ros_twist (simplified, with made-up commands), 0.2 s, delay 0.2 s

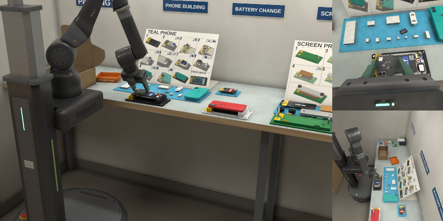R 321 -236 52, 59 -1 -81, -3 -100 0, 62. Camera -1311 -1083 646, 85 37 -36, 40 -92 0

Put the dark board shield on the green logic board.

twist: {linear: {x: 0.006, y: -0.003, z: -0.003}, angular: {x: 0.00, y: 0.00, z: 0.00}}
gripper: {position: 0.057}
